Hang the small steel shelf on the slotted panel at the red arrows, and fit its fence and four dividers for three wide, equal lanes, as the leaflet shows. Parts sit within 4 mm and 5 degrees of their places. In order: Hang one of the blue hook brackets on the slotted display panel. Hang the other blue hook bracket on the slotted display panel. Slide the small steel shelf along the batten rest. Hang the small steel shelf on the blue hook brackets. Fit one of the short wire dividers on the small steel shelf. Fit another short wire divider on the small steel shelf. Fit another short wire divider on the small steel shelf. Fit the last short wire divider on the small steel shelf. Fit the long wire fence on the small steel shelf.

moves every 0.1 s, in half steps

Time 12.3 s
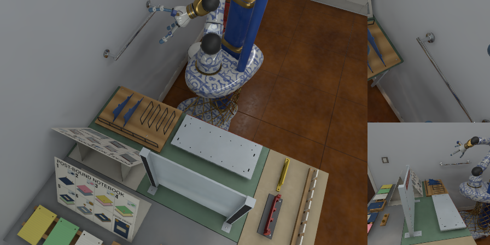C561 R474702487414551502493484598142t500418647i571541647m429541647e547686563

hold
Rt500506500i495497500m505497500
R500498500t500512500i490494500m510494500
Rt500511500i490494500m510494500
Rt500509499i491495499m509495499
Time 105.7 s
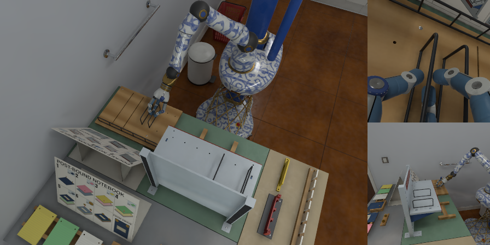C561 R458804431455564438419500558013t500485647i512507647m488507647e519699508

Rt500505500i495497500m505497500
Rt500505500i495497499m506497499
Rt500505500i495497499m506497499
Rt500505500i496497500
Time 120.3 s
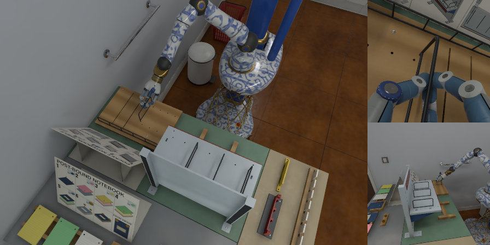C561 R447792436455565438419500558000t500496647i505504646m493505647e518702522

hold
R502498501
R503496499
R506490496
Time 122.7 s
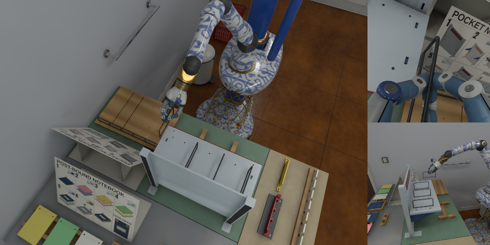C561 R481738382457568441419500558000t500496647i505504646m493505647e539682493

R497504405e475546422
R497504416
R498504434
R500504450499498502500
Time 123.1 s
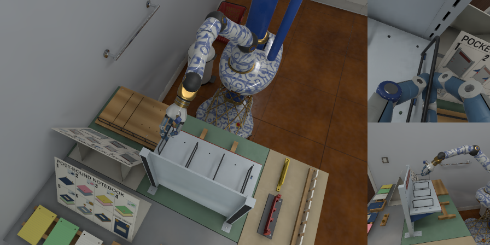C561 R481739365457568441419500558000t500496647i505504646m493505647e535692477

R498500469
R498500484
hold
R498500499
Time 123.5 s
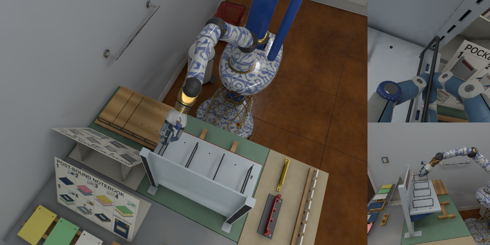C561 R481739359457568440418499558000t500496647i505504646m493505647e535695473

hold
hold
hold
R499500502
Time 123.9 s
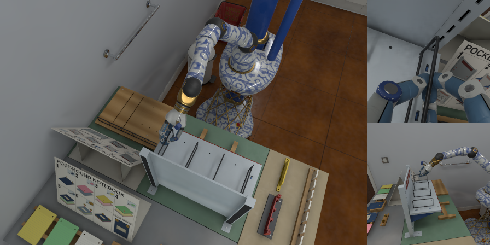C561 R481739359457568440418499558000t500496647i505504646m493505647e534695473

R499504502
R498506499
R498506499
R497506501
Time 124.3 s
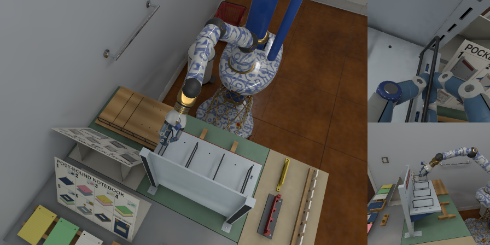C561 R480741359457568440418499558000t500496647i505504646m493505647e534695473

R499506502
hold
R500500500
hold
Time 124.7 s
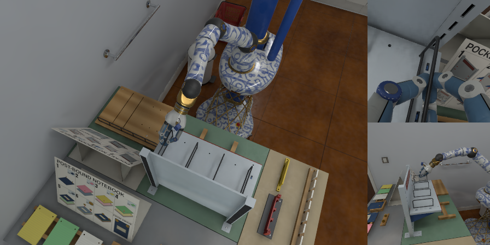C561 R480741359457568440418499558000t500496647i505504646m493505647e534695473

hold
hold
hold
hold
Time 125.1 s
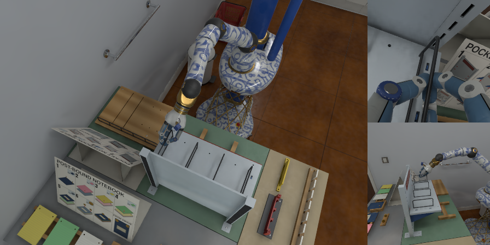C561 R480741359457568440418499558000t500496647i505504646m493505647e534695473

hold
hold
hold
hold
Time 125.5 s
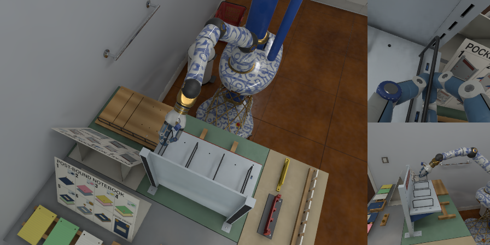C561 R480741359457568440418499558000t500496647i505504646m493505647e534695473

hold
R500510500
R499520502
R500524500
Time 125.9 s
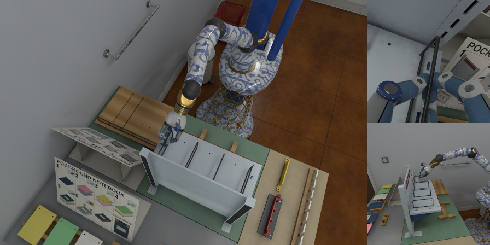C561 R480743359457568440418499558000t500496647i505504646m493505647e534695473

R502520501
R502512501
hold
Rt500511493
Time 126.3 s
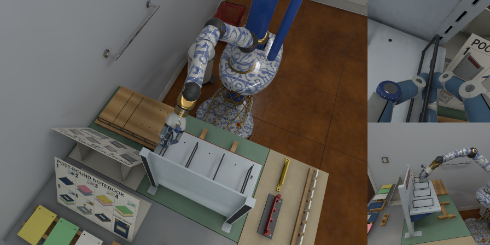C561 R480747359457567440418499558000t500496647i506505647m493505647e534695473

hold
Ri487491491m513491491
Rt500503497i495495495m506496495
Rt500487500i509504499m491504499
Rt500475500i519510500m482510500
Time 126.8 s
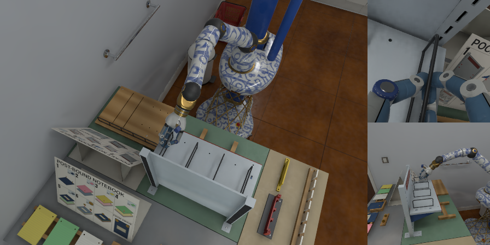C561 R480747359457568440418499558001t500492646i507504645m492505645e534695473

Rt500479500i519511501m482511501
Rt500487500
hold
hold
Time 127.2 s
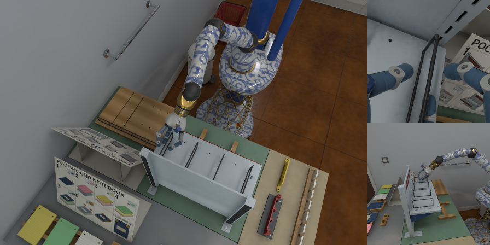C561 R480747359457568440418499558043t500470647i525515646m475515646e534695473

R500496500m499500500
R501476503
R500454511
R486450533500496504500e493486532
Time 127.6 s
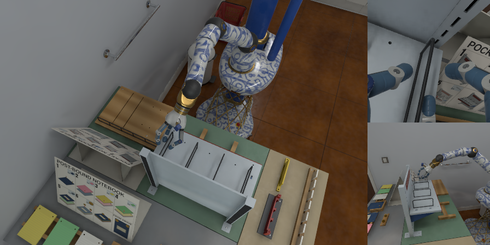C561 R480742360457568440418499558044t500470647i526515646m474515646e535694474

R465458555503490508500
R445486572507484509500
R435512579508480512500
R432524582508478512500
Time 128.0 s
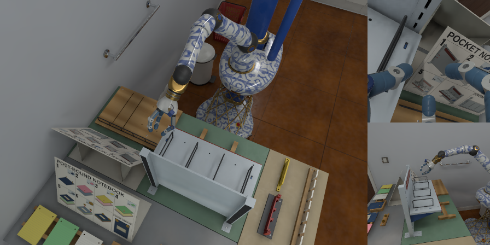C561 R470738374458567438413490549044t500470647i526515646m474515646e530692487

R431526584508480512500e456522572
R432530582508480512500
R432536577506480511500
R436552568507482509500
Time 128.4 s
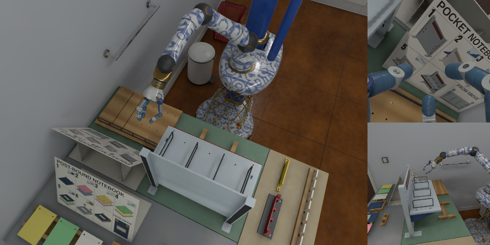C561 R455744391461566436408480534044t500470647i526515646m474515646e521698502

R440566559507484509500
R445580546505484509500
R449590537505486509500e460570526
R454596530504490506500e463572519
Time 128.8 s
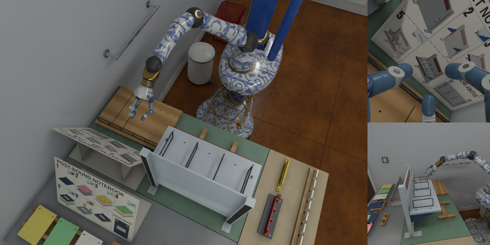C561 R443761402465567434407472522044t500470647i526515646m474515646e512711509

R455596529504490506500e468572514
R456596527503490508500e471576511
R456594527503490508500
R458592527503490508500
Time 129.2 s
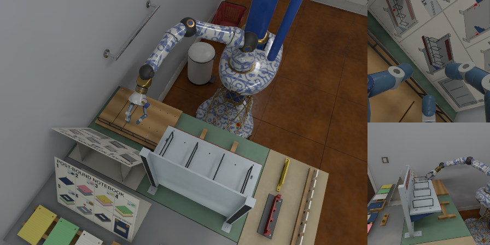C561 R433782408466567433407467514044t500470647i526515646m474515646e505728512

R458588526504490506500
R467570521504492506500
R477548512
R489524506501498503500
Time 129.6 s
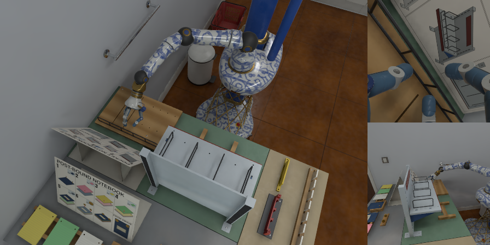C561 R427797412468567433407463508044t500470647i526515646m474515646e503741511

hold
hold
hold
hold
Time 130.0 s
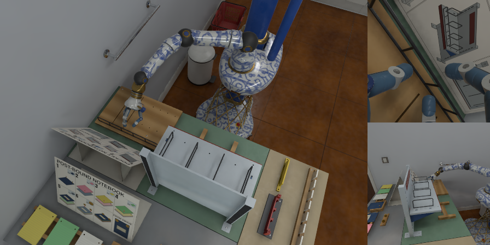C561 R426799413468567433407463507044t500470647i526515646m474515646e503742511

R494514489t500503500i498499500m502499500
R487530479t500505500i496498500m504498500
R485534474t500505500
R487524475t500505500i496498500m504498500
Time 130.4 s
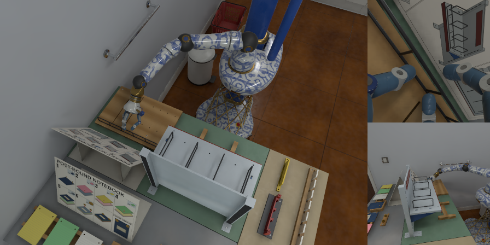C561 R424804409468567433407463507037t500474647i523514646m477514646e503747505

R488518477i496498500m504498500
R491516481t500503499i497498499m504498499
R494510489t500501500i499499500m501499500
Rt500503499i497498499m502498499
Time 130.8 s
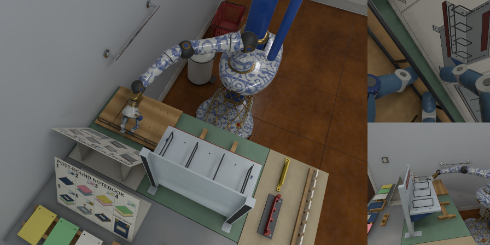C561 R422807405468567433407463507029t500478646i520512646m481511646e503751498

Rt500506498i493495497m507496497
R500498500t500499501i500500501m500500501
Ri497498500m499500501
Ri497498501m498501502
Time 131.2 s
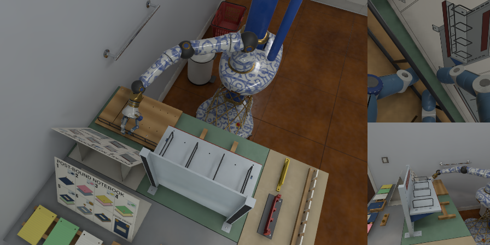C561 R422807405468567433407463507025t500479647i517510646m483510646e503751498

Rt500498500i497498501
Ri497498500
Ri497498500
Ri497498500
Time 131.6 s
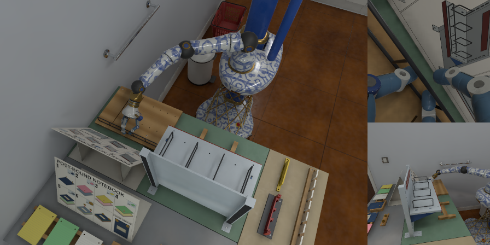C561 R422807405468567433407463507023t500477647i513507646m482510647e503751498

Ri497498500
Ri496498500
Ri496498499
Ri495498499
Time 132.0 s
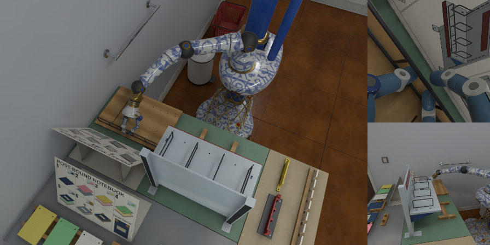C561 R422807405468567433407463507019t500477647i508505646m482510647e503751498

Ri495497498
hold
hold
R500494500
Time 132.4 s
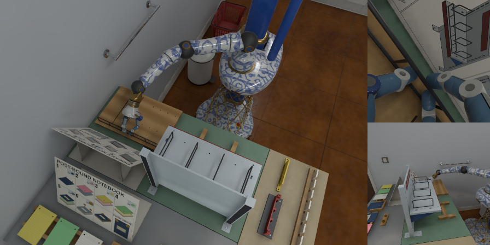C561 R422807405468567433407463507016t500477647i504502644m482510647e503751498

R500488500
R500482500
R500478500
R500474500
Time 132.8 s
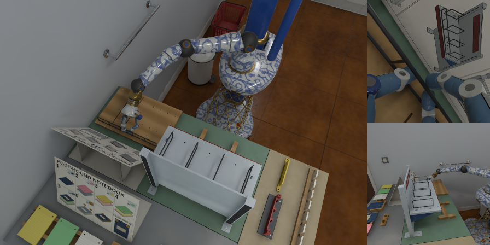C561 R422804405468567433407463507017t500477647i504502644m482510647e503749499

R500472500t500501500
R500478500m501501499
R499484502t500502500e501500507
Rt500502499e500502504
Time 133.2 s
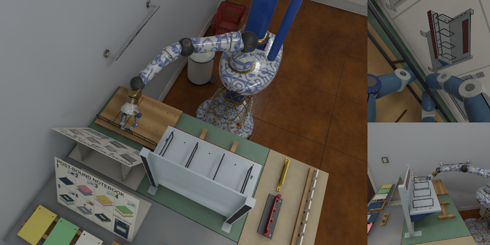C561 R421799405468567433407463507016t500478647i504502644m481511646e503747499

Rm502501499
hold
hold
R506496502
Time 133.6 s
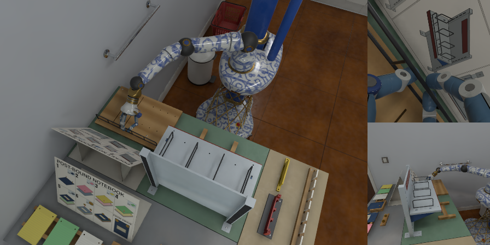C561 R422799405468567433407463507016t500478646i504502644m482511646e503747499

R511492505
R523484512
R537476520
R554466527
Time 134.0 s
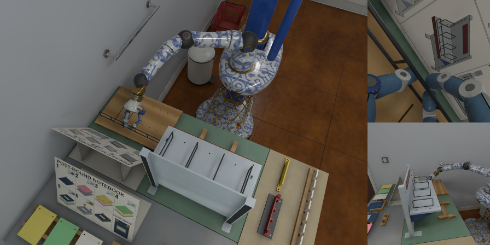C561 R428795408467567433408463508016t500478646i504502644m482511646e503741507

R565458530
R577450529e520416561
R585446521501500498500e529410549
R589444506
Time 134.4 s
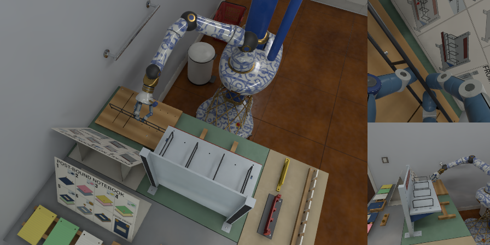C561 R444785413467567433408462508016t500478646i504502644m482511646e507723519

R589444490
R588446477
R588446468501498498500
R587444459e547428472
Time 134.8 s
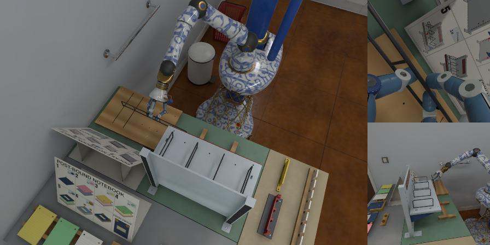C561 R463773408467567433408462508016t500478646i504502644m482511646e517702517

R586444457501498498500
R584444456
R584446458
R586446457500498500500
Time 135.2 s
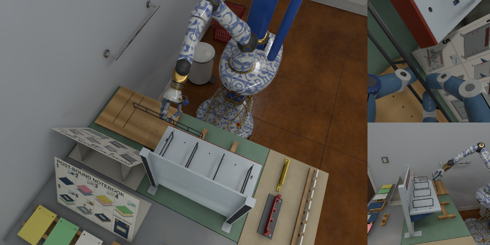C561 R481762399468567433407463507016t500478646i504502644m482511646e530687510

R586446457
R584446458e549464478
R584446458500498500500e545470480
R582448457
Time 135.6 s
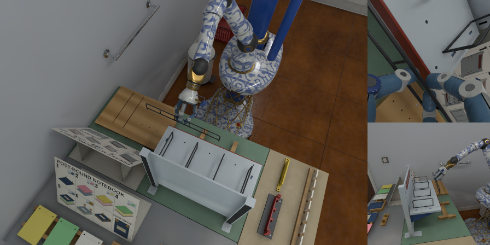C561 R500750389468567432408463506016t500478646i504502644m482511646e542678504

R583450453501498498500
R580456450
R576464446500498500500
R570474439
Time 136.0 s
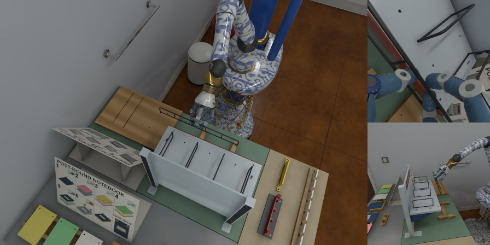C561 R517741378469567432407463505016t500478646i504502644m482511646e551674497

R564486436e512504453
R555496439e502512451
R545502441
R537504450
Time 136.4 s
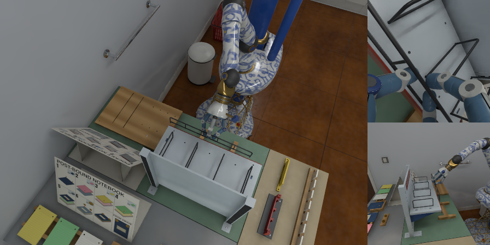C561 R528741365469567433407463505016t500478646i504502644m482511646e553676487

R527504462
R517502477
R507502488
R502500496
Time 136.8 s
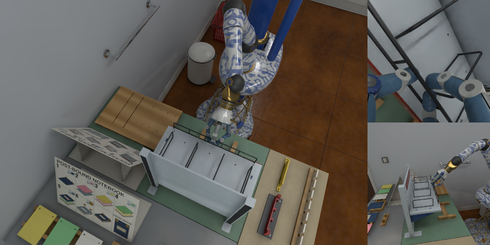C561 R531742360469567432407463505016t500478646i504502644m482511646e553678481

hold
R502498501
hold
hold
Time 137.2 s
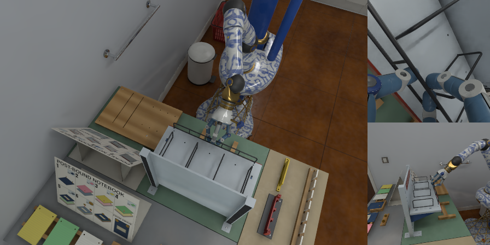C561 R531742360469567432407463505016t500478646i504502644m482511646e553678481

hold
R500500500
R500502500
R500506500
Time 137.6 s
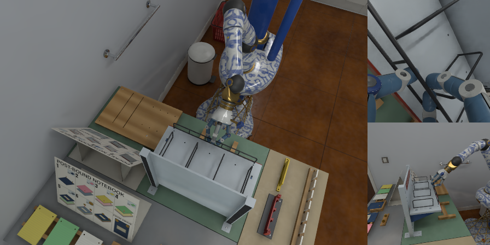C561 R531742360469567432407463505016t500478646i504502644m482511646e553678481

R501508498
R499508497
R498508499
R498506499
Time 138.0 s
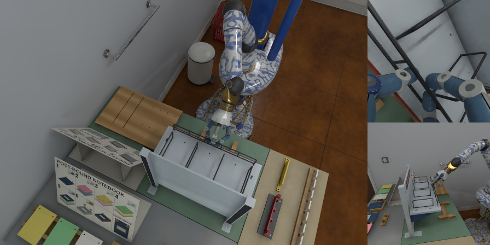C561 R531744360470567432407463505016t500478646i504502644m482511646e553678480

R500504500
hold
hold
hold
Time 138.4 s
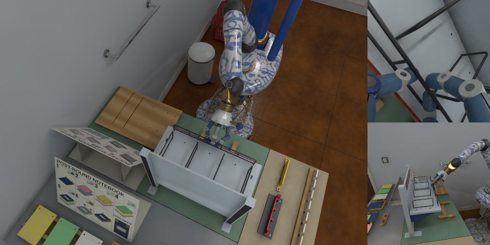C561 R531745360469567432407463505016t500478646i504502644m482511646e553678480

R500502500
R500506500
R502512501
R502516501
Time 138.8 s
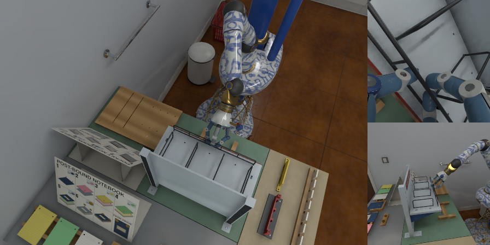C561 R531747360470567432407463505015t500478646i504502644m483511646e553679479

R500518500t500498501m499499501
R500518500i499500499
R498514499i499500500
R498510499
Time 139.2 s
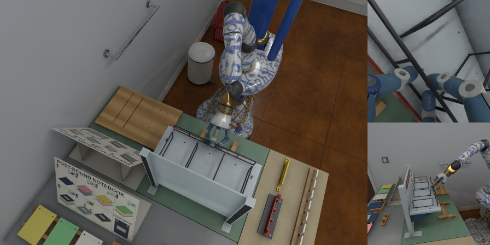C561 R531750359470567432407463505017t500477647i504502644m481511647e553679478

hold
R500502500
Rt500501500
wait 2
R499500497
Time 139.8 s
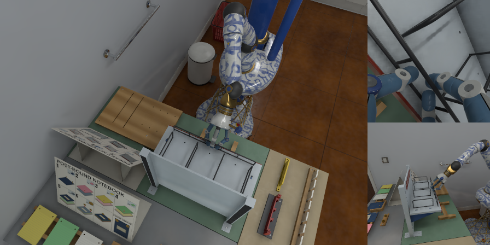C561 R531751359470567432407463505016t500478647i504502644m481511647e553679478

R498500495
R498500495
R498498495
hold
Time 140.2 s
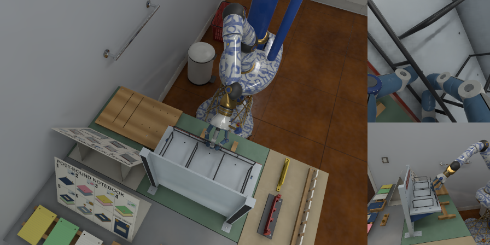C561 R531751358469567432407463505016t500478647i503502644m481510647e553680477

R501500498
hold
hold
Rt500502500i514508503
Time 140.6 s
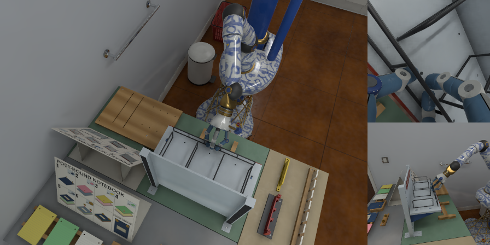C561 R531751358470567432407463505016t500478647i504502644m481510647e553680476

Rt500498500i517510503m498502500
Ri515508502
hold
Ri503502500
